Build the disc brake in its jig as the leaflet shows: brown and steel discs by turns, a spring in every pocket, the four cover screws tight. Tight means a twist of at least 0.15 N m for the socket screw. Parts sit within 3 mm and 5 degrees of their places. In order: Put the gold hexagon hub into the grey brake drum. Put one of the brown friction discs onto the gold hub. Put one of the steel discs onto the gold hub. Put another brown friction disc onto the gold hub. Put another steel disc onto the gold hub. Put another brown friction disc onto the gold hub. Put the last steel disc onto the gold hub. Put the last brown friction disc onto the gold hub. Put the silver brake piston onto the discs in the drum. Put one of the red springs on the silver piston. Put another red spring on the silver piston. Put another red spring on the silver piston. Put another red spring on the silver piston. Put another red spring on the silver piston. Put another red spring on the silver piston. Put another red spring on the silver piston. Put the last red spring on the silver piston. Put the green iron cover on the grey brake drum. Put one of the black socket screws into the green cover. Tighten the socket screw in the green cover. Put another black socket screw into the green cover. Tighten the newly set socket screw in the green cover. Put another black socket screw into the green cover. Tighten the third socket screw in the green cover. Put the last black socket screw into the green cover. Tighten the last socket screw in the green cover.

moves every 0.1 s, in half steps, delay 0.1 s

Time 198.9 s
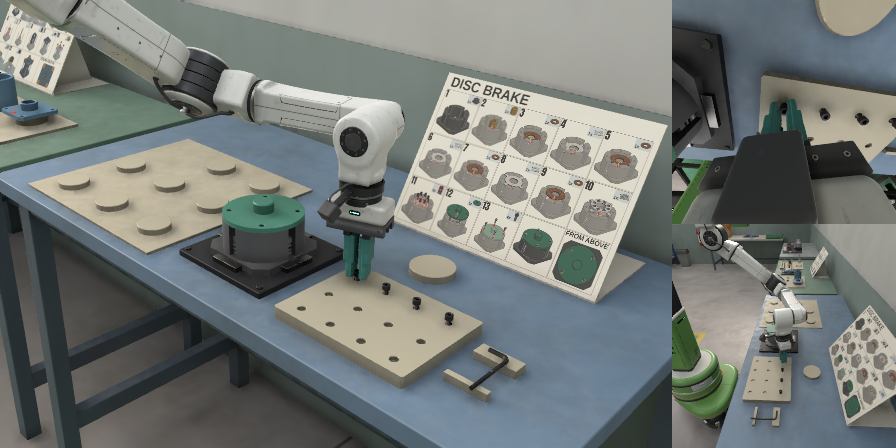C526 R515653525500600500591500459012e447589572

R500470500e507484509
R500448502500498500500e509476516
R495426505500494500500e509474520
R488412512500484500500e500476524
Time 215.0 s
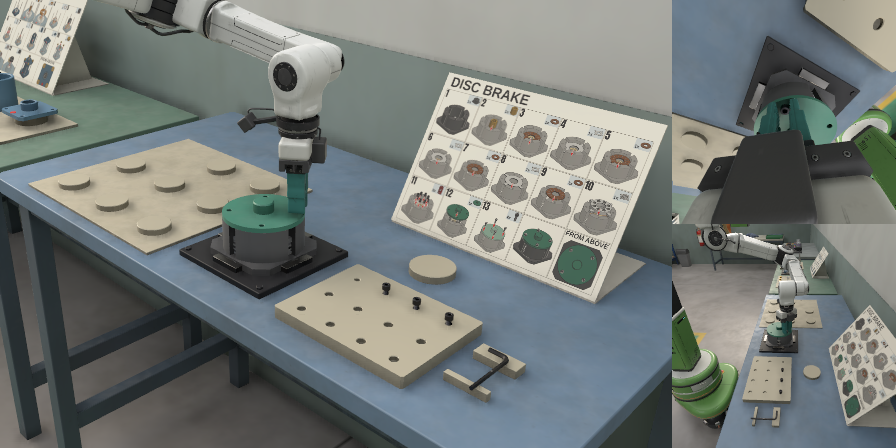C526 R490638553500600500499500400018e427561604

R500498500500386500500
R498500500500386500500e486538489
R498500500500386500500
R500500500500386500500e486538485
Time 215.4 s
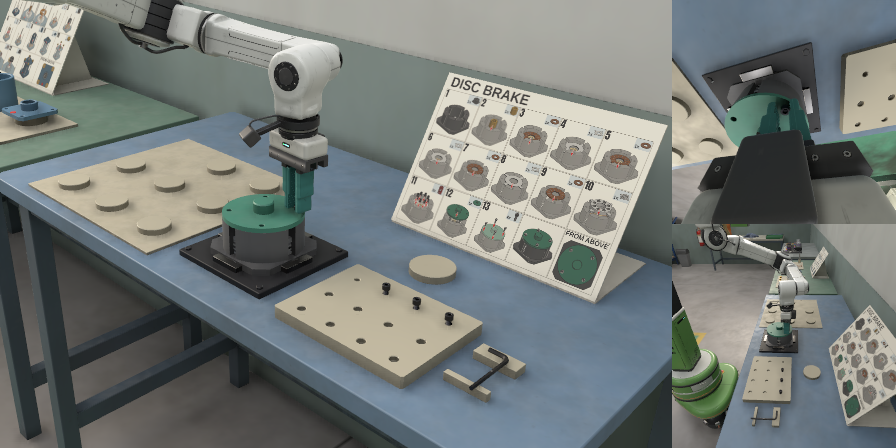C526 R490637553500600500574500433018e424569602

R500500498500386500500
R500500498500386500500e487542480
R500500498500386500500
R500500500500386500500e486544475
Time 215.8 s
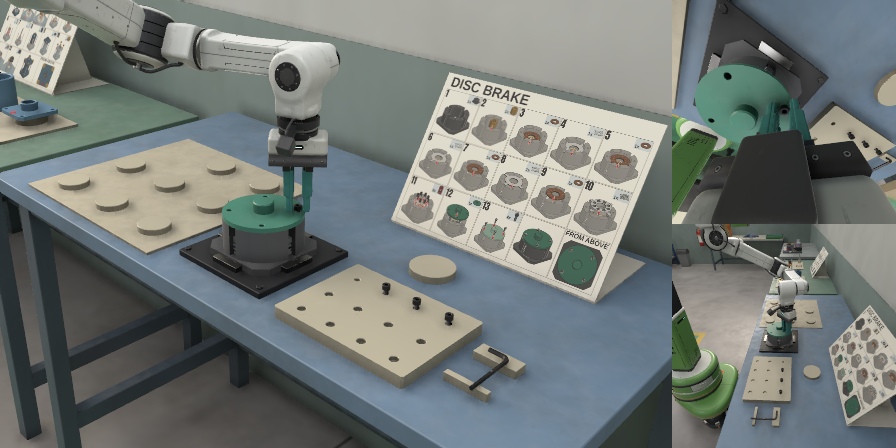C526 R490638553500600500600500510018e421578598

R500500500500412500500
R500498500500456500500
hold
hold
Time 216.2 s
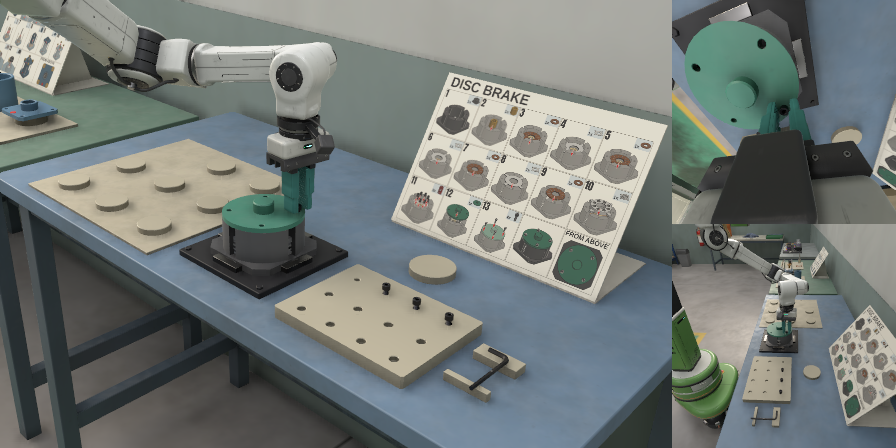C526 R490637553500600499576500565018e418585594

hold
R500500500500500500482
hold
hold
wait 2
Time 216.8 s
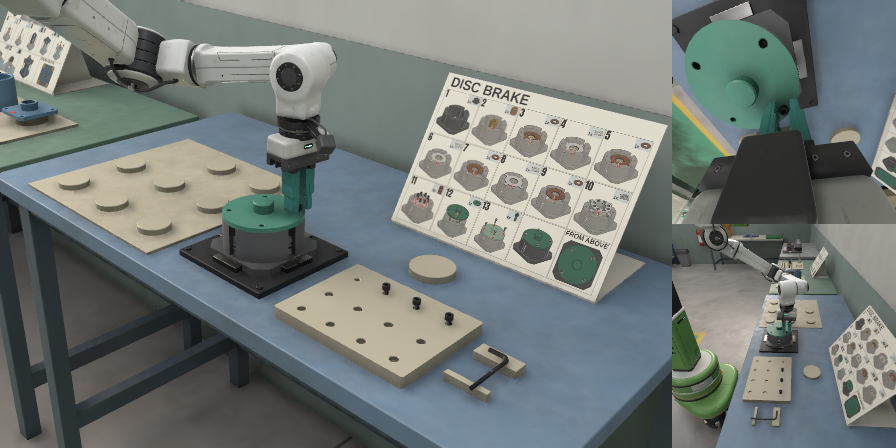C526 R490637553500600500575500566017e418585594

hold
hold
hold
R500500500500526500500
R500500500500570500500e511468520
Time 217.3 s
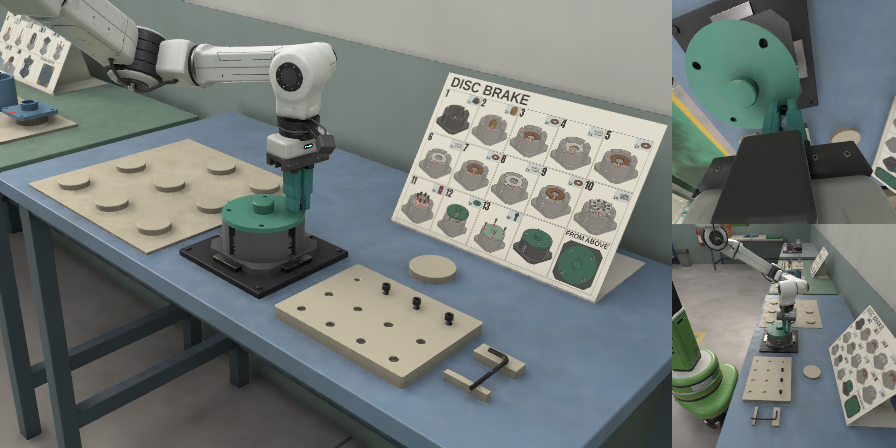C526 R490637553500600499577500564012e418585594

R500500500500602500500
R500500500500612500500e516452525
R500500500500614500500
R500500500500614500500e517454519
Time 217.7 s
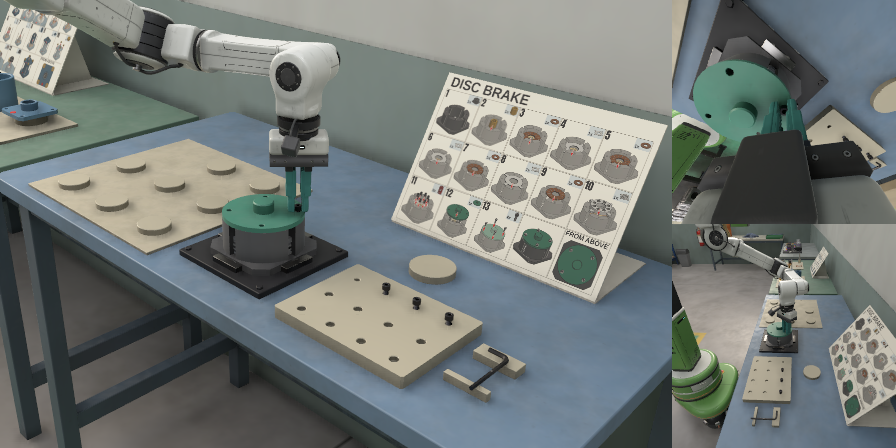C526 R490638553500600499600500497012e421577598

R500500500500614498500
R498500500500614498500e516456515
R498500500500614500500
R498500502502614500500
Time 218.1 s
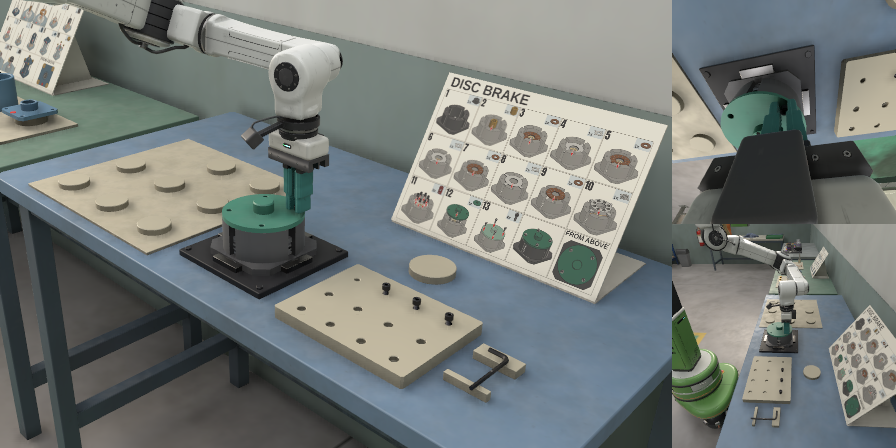C526 R490638553500600500565499424012e424568602

R498500502502614500500e517462509
R498500502502614500500
R498500502502614500500e517462505
R500500502502614500500
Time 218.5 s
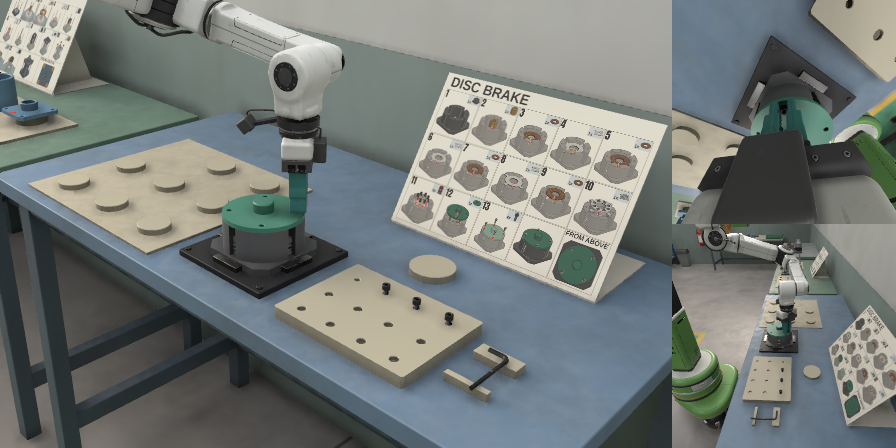C526 R490638553501600499487500401012e427560604

R500500502502614500500
R500500502502614500500e516466503
R500500502502614500500
R500500502502614500500
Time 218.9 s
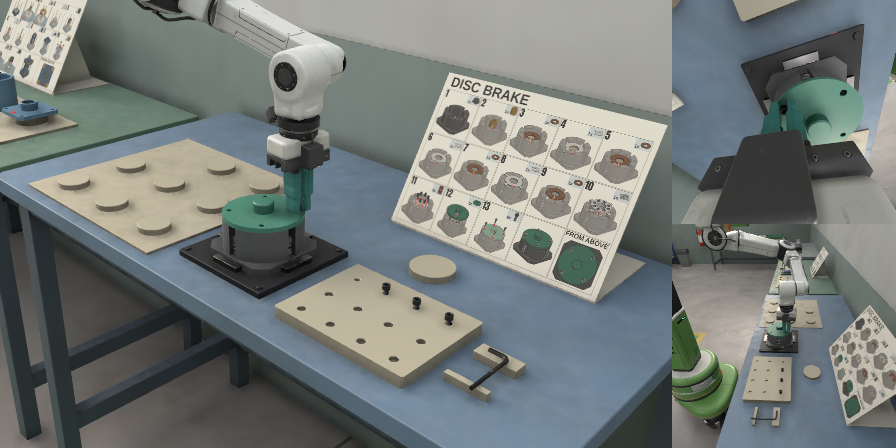C526 R490638553500600499417500444012e431554604

R500500502500614500500e514470500
R500500502500614500500
R500500502502614498500
R500500502502614498500e513476498
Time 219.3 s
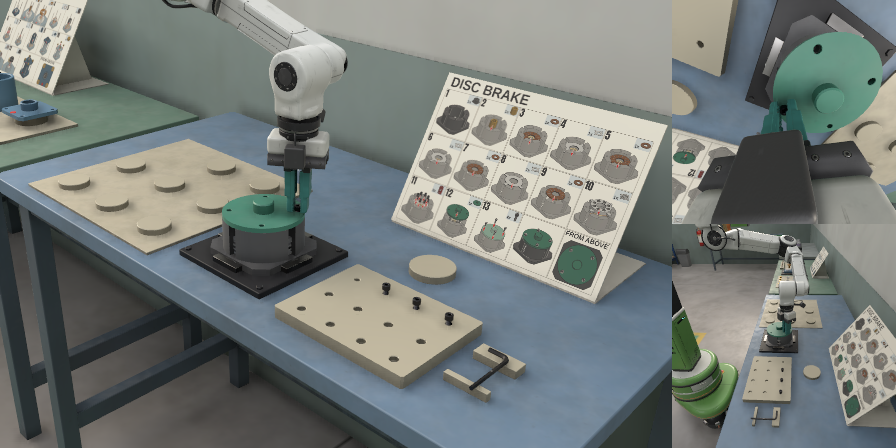C526 R490638553500600499403500524012e434548604

R500500502500614500500
R500500502500614500500e511478498
R500500502500614500500
R500500502500614500500
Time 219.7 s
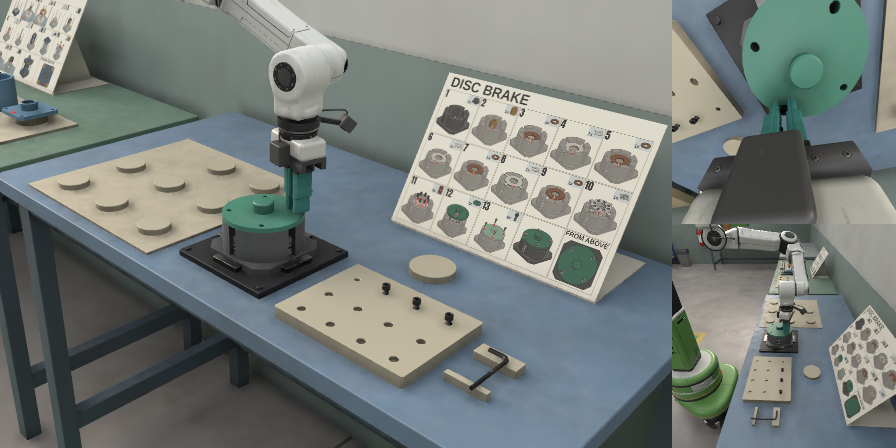C526 R490638553500600500453500588012e436543604

R502500500500588500500e509486497
R502500500500544500500
hold
R500500500500502498500
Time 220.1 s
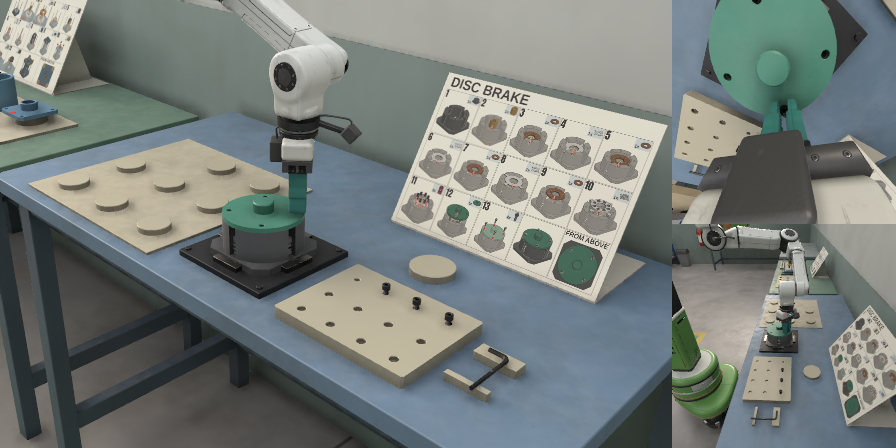C526 R490638553499600500502500600012e438541604

hold
hold
R500500500500498500514
R502500500500500500506
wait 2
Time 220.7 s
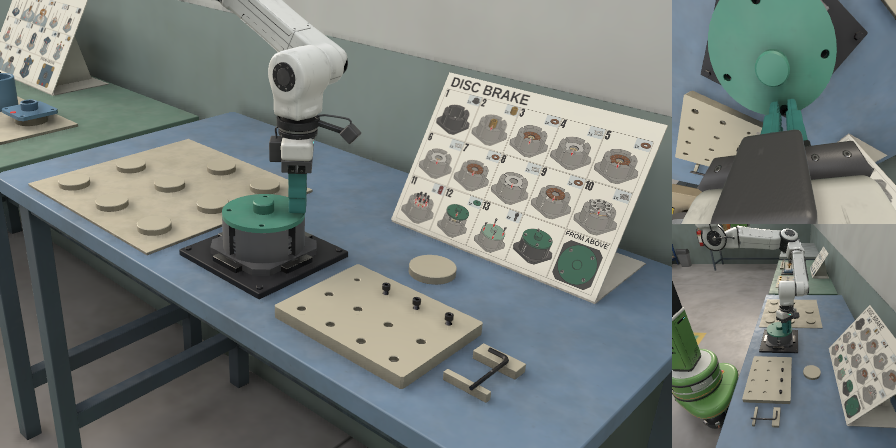C526 R490638553500600500502500600012e437541604

hold
hold
R498498500500474500500
R498498500500430500500e496506501
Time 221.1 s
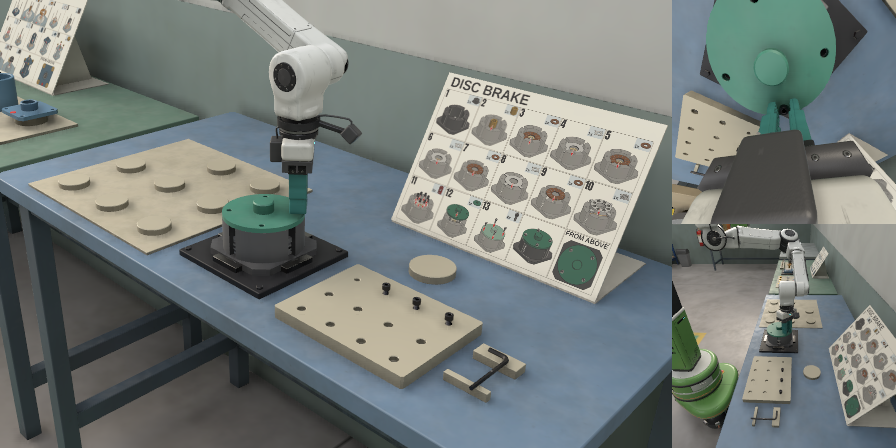C526 R490638553500600500502500600018e437541604

R500500500500398500500
R500500500500388500500
R500500500500386500500e492522501
R500498500500386500500
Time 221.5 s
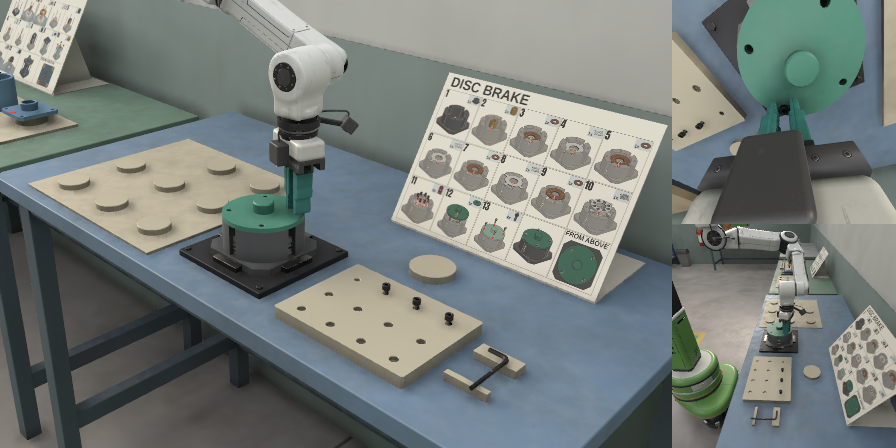C526 R490638553500600500442500581018e435544604

R500500500500386500500e492518501
R500500500500386500500
R500500500500386502500e490524500
R498500500500386500500
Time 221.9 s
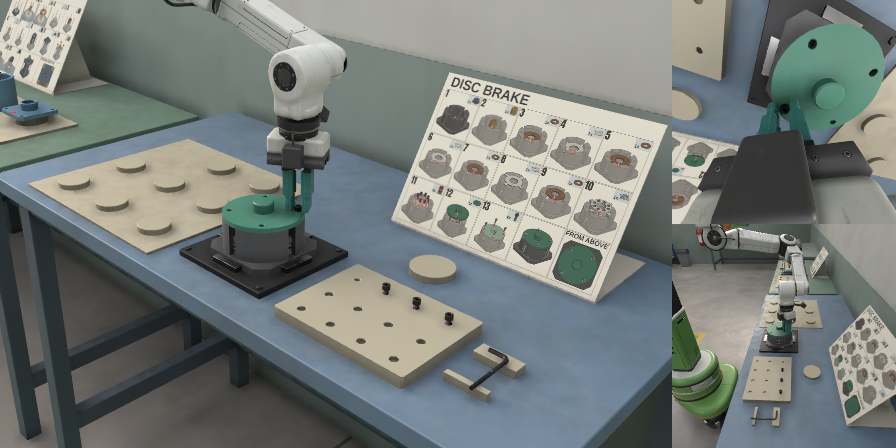C526 R490638553500600500401500511018e433548605

R500498500500386500500e490526498
R500498500500386500500
R500500500500384500500e488526498
R498500500500386500500
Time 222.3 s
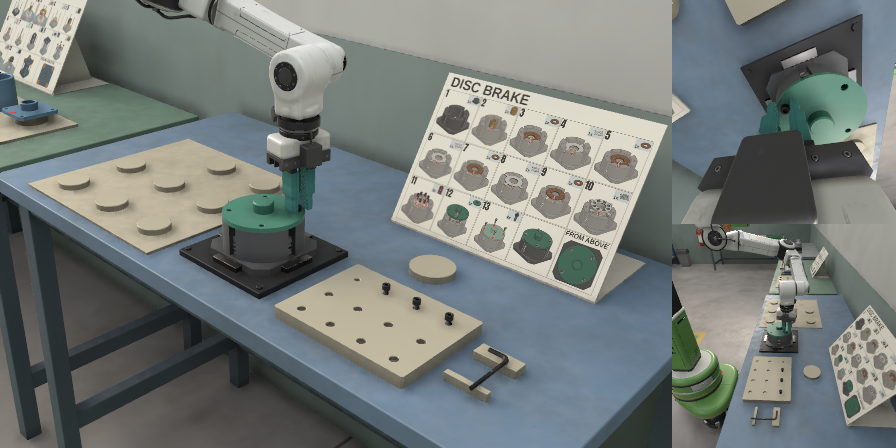C526 R490638553500600500425500434018e430554605

R498500498500386500500e489530496
R500500500500386500500
R500500500500386502500e487532494
R500498500500386500500
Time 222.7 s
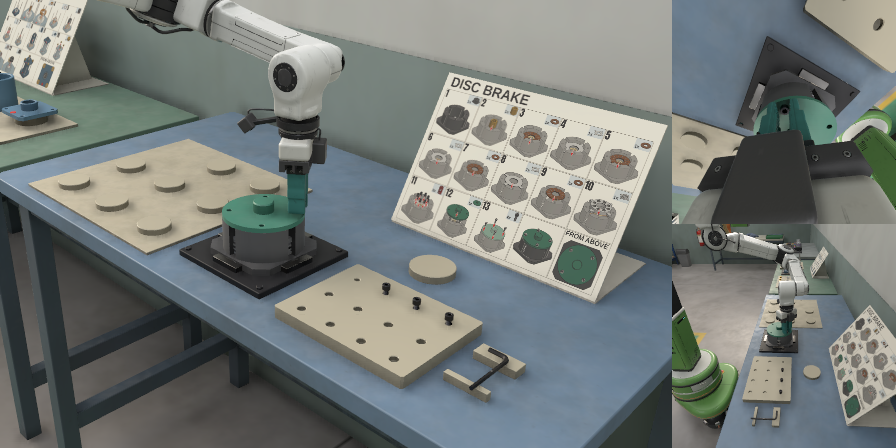C526 R490638553500600500499500400018e427560604

R500500500500386500500e485536491
R498500500500386500500
R500500500500386500500e486538487
R500500498500386500500
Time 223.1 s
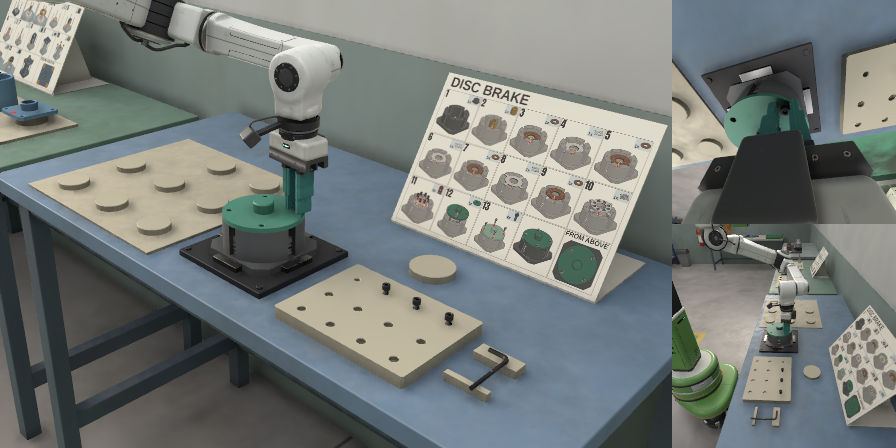C526 R490638553500600500574500433018e424568602

R500500498500386500500e487540483
R498498498500386500500
R500498500500386500500
R500500500500386500500e486544477
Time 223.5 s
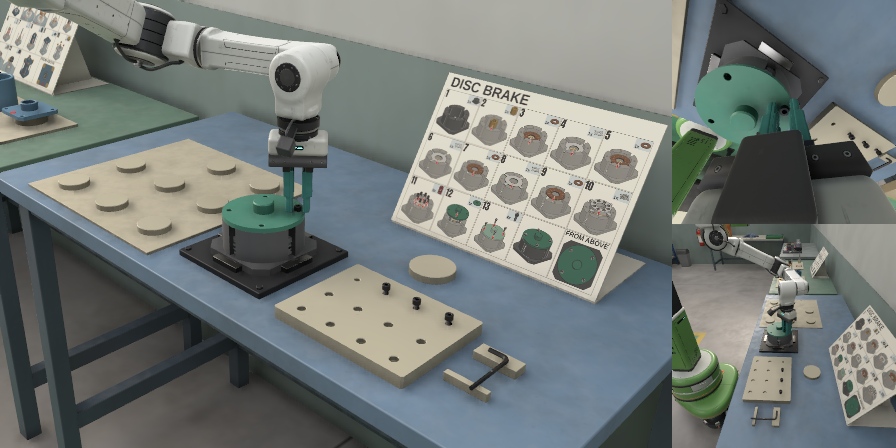C526 R490638553500600500599500510018e421577599

R500500500502412500500
R500500500502456500500
R500500500500488500500
hold
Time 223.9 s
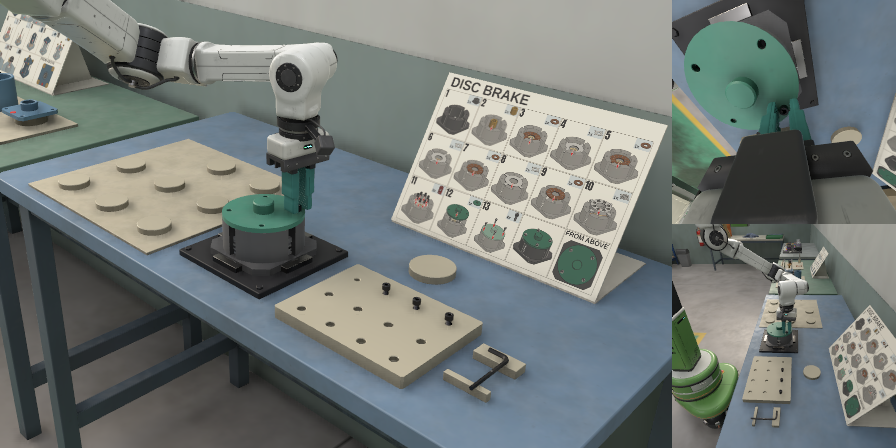C526 R490638553500600500576500565018e419584595

hold
R500498498500500500482
hold
hold
R498500500
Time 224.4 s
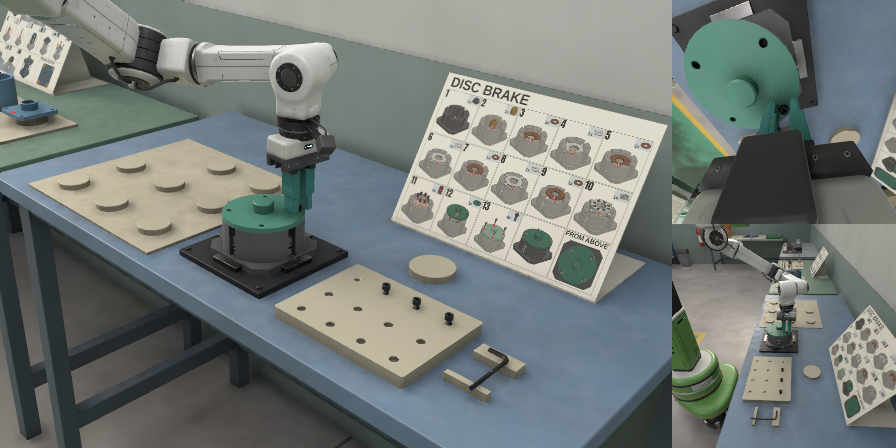C526 R490638553500600500575500566018e419584595

hold
hold
hold
hold
R500500500500526500500
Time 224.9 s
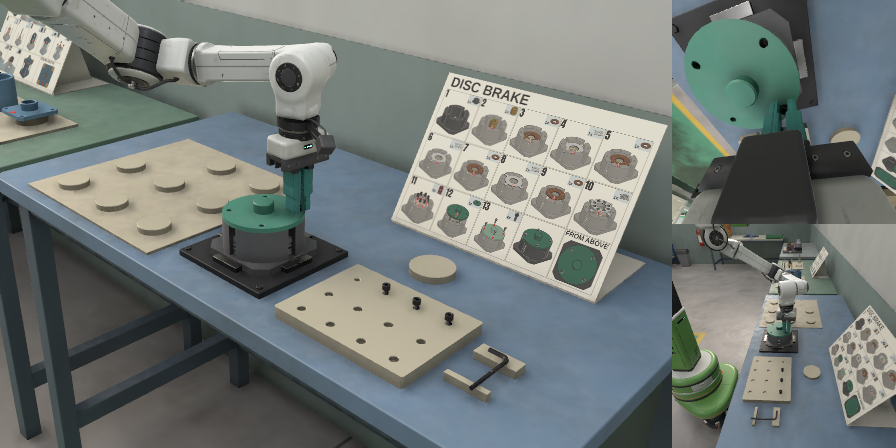C526 R490638553500600500575500566012e419584595

R500500500500570500500e509470518
R500500500500602500500
R500500500500612500500e516452523
R500500502500614500500
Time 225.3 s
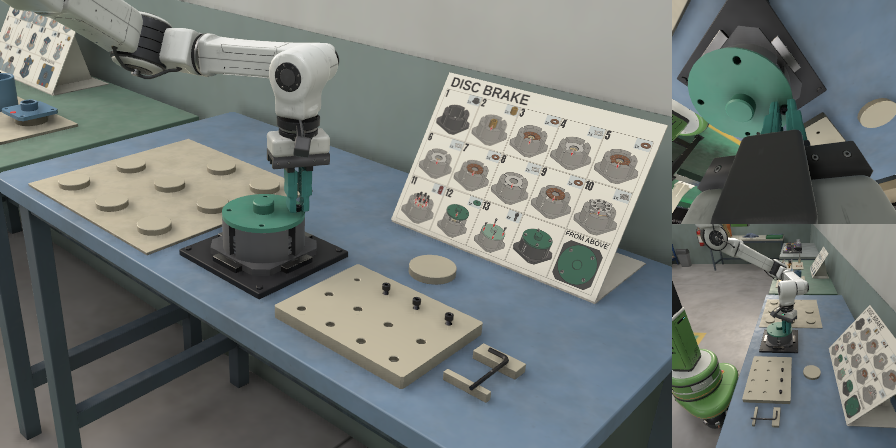C526 R490638553500600499598500518012e420579597

R500500502502614500500e517454519
R500500502502614500500
R500500500500614500500e518456515
R500500500500614500500
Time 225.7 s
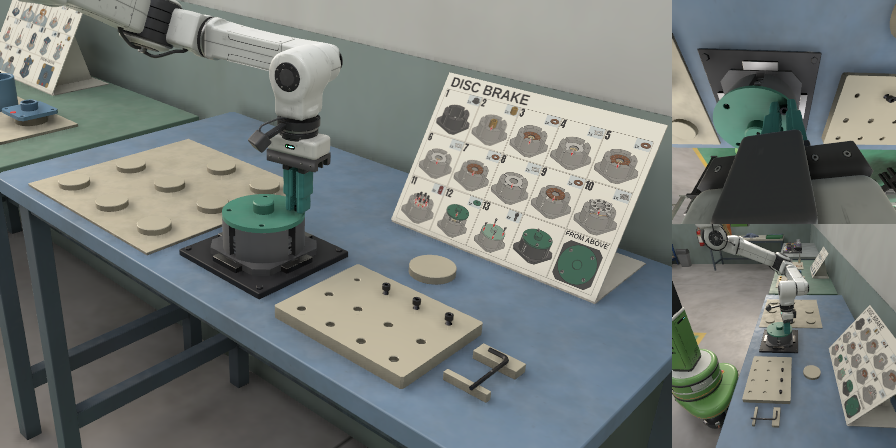C526 R490638553500600500579500439012e424570601

R500500502500614500500e516458511
R500500502500614500500
R500500502502614498500
R500500502502614498500e515466505
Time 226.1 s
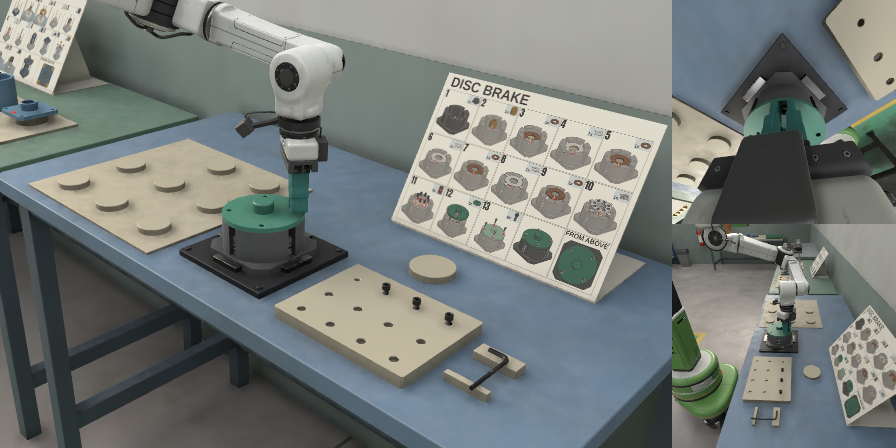C526 R490638553500600499507499400012e427561604

R500500502500614500500
R500500502500614500500e518462503
R500500502502614500500
R500500502502614500500
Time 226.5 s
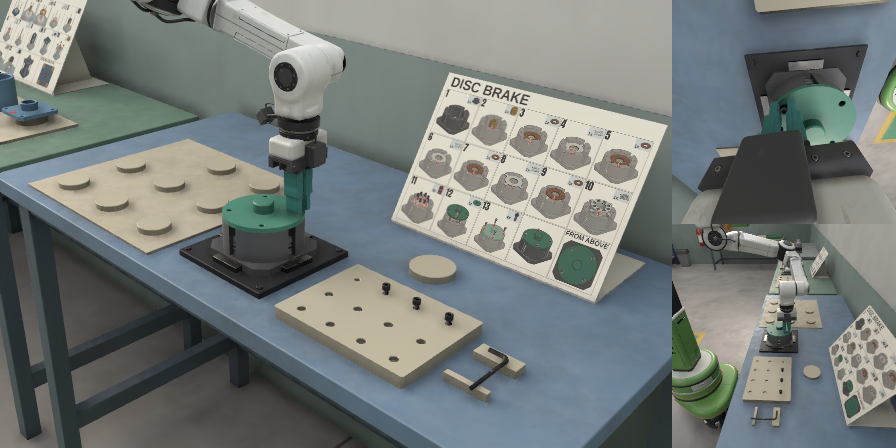C526 R490638553500600499431499428012e430554604

R500500502502614500500e514472500
R500500502500614498500
R500500502500614498500e510476500
R500500502500614500500
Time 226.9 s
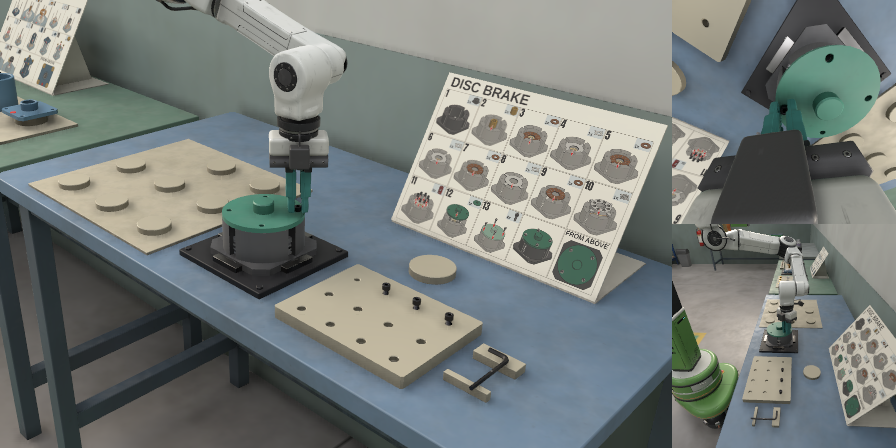C526 R490638553500600499400500503012e433549605

R500500502502614500500e515476497
R500500502502614498500
R500500502500614498500e513476496
R500500502500614500500
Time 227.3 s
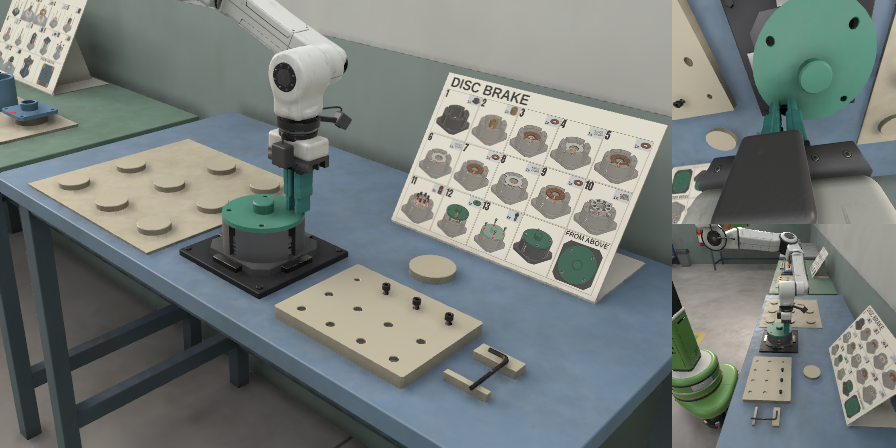C526 R490638553500600500435500576012e435544604

R500500502500614500500
R500500500500590500500e509484497
R500500500500544500500
R500500500500512500500
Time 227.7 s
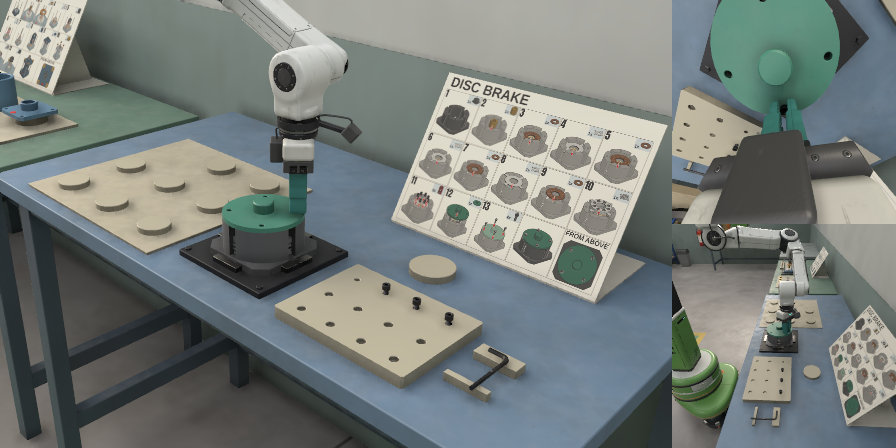C526 R490638553500600499500501600012e438540604

hold
hold
R500500500500500500515
R500500500500500500506
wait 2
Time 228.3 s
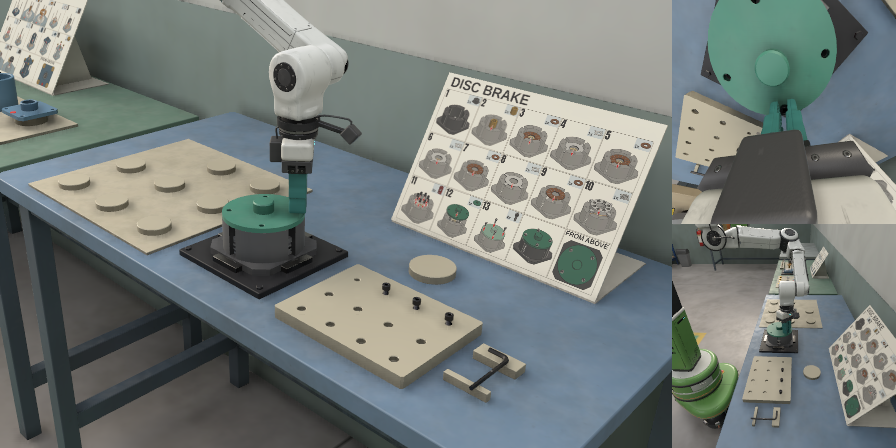C526 R490638553500600499502501600013e438540603

R500500500
hold
hold
hold
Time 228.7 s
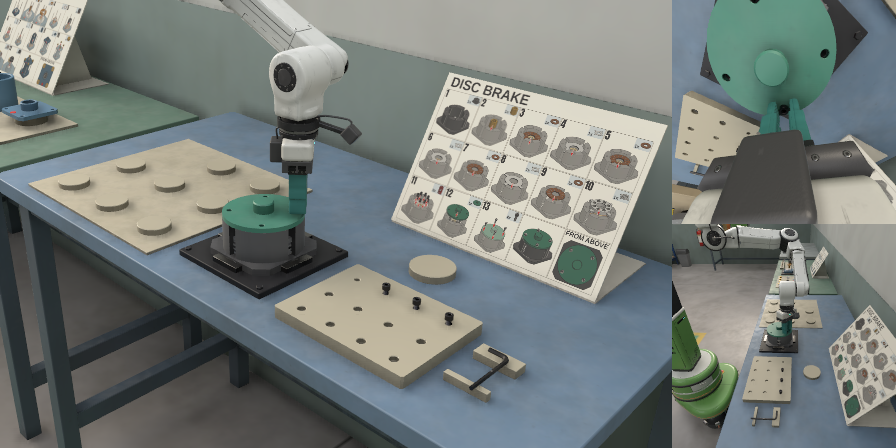C526 R490638553500600499502501600018e438540603

R500498500502474500500
R500498500502430500500
R500500500500398500500
R500500500500388500500e489516504
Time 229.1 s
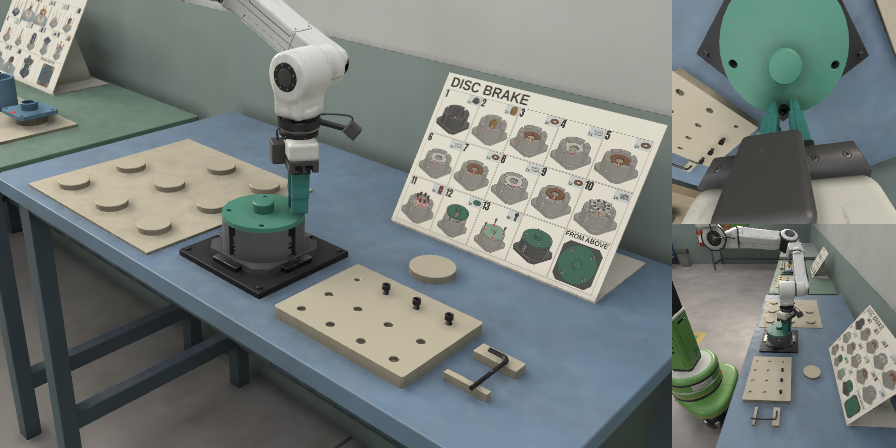C526 R490638553500600500469500595018e437541604

R500500500500386500500
R500498500500386500500
R498500500500386500500e489520502
R500500498502386500500
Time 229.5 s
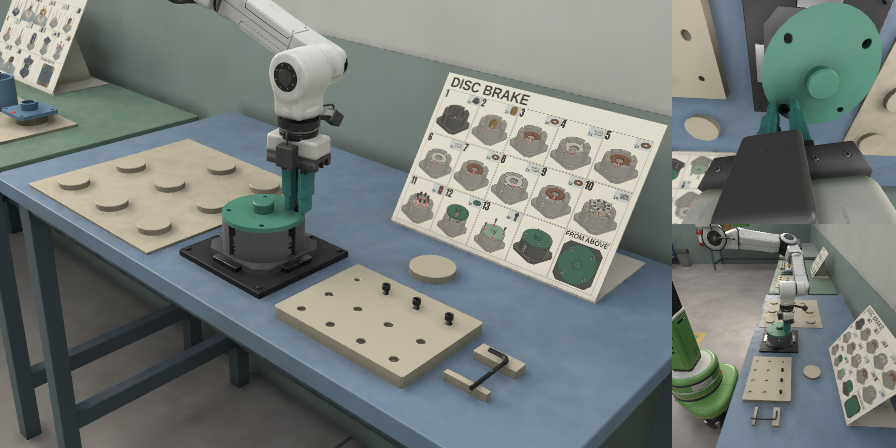C526 R490638553500600499409500541018e435546604

R500500500502386500500
R500500500500386500500e487520502
R500498500500386500500
R500500500500386500500
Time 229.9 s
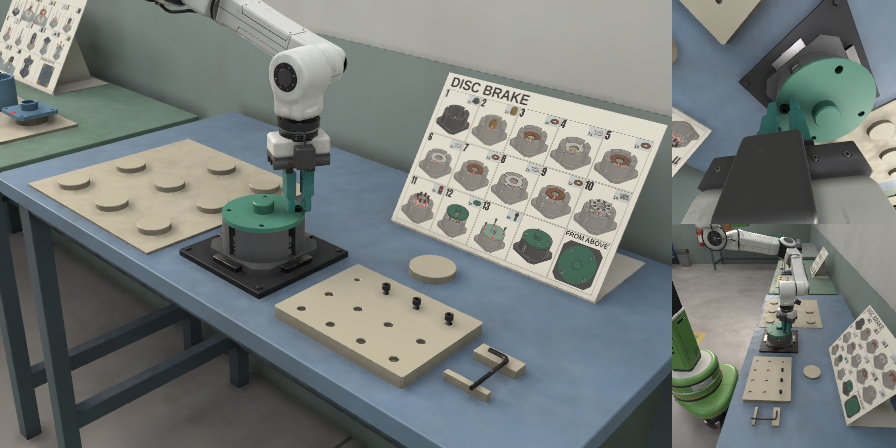C526 R490638553500600500408500460018e432550605

R500500500500386500500e486528500
R498500500500386500500
R500498500500386500500
R498500500500386500500e487532496
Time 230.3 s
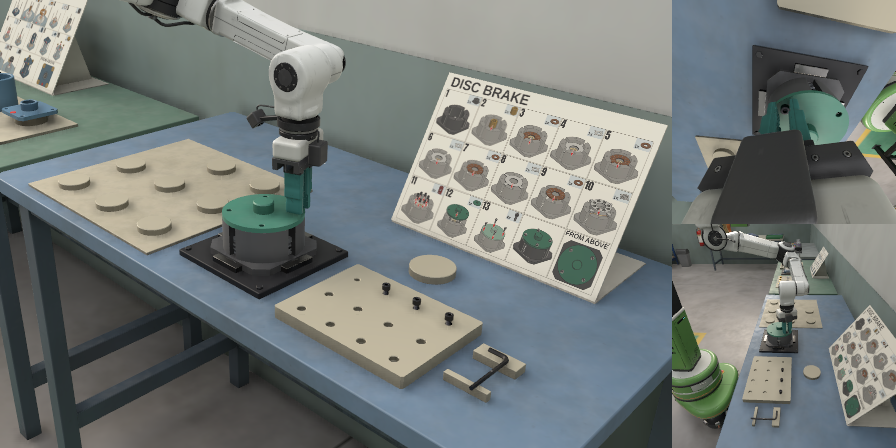C526 R490638553500600500469500405018e429556604

R500500500502386500500
R500500500500386500500
R500500500500386500500e485536491
R500500498500386500500
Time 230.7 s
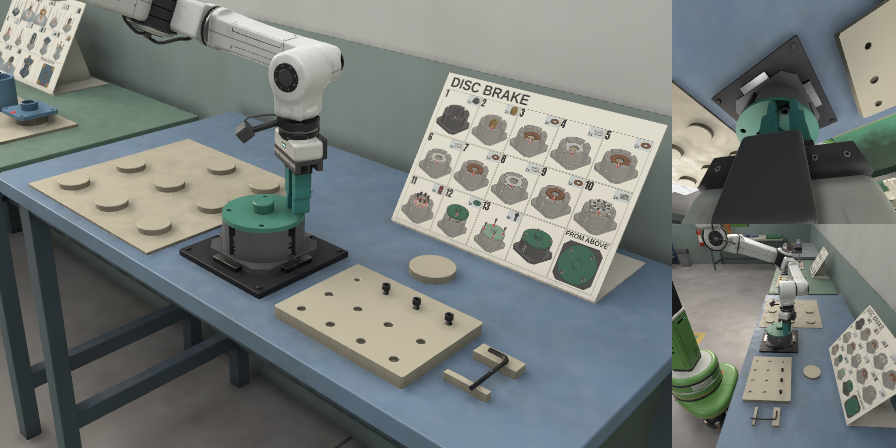C526 R490638553500600500550500413018e426564603

R500498498500386500500e486536489
R498500500500386500500
R498500500500386500500e484538485
R500500498500386500500
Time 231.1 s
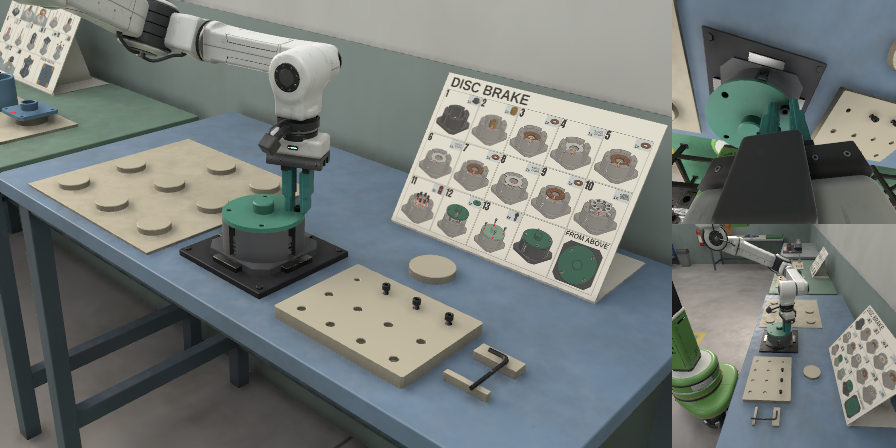C526 R490638553500600500598500479018e423572601

R500498500500386500500
R500500500500386500500e486544477
R500500500500412500500
R500500500502456500500
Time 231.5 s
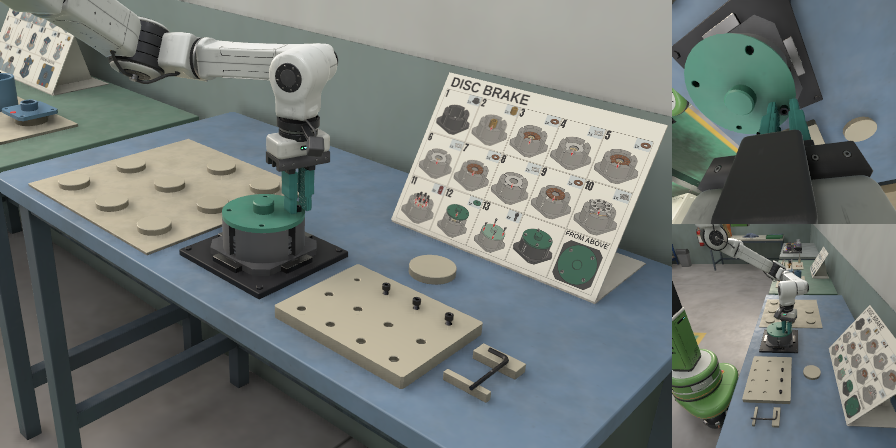C526 R490638553500600499582500557018e419581596

hold
R500498498500500500500
hold
R500500500500500500483
hold
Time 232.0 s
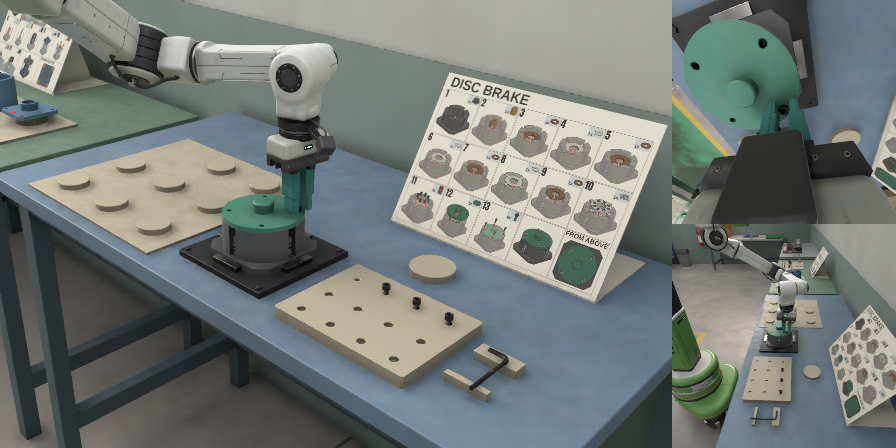C526 R490638553500600500575500566018e419583595

hold
hold
hold
R500498500
hold
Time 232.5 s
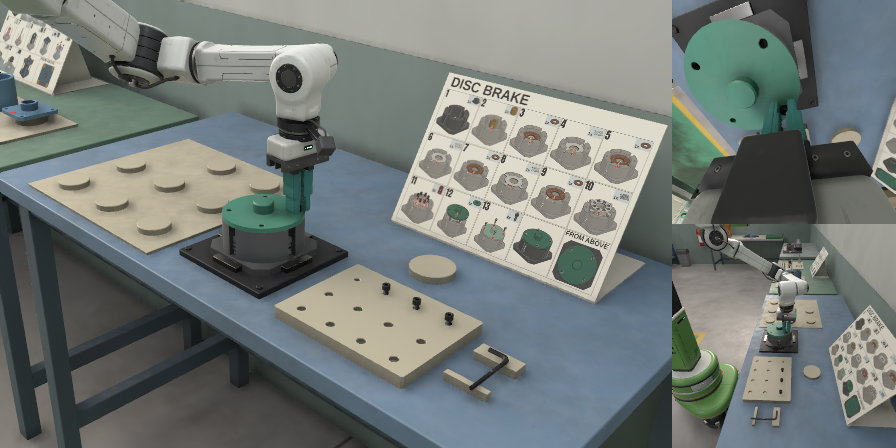C526 R490638553500600500575500566012e419583595

hold
R500498500500526500500
R500498500500570500500e509470518
R500498500500602500500
R500498500500612500500e516452523
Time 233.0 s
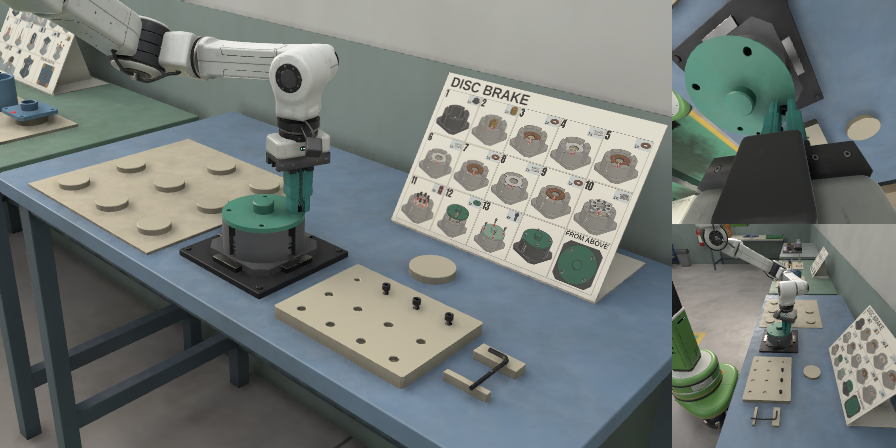C526 R490638553500600500593500538012e420581596

R500498500500614500500
R500498500500614500500e517454519
R500498500500614500500
R498498500500614500500e516456515
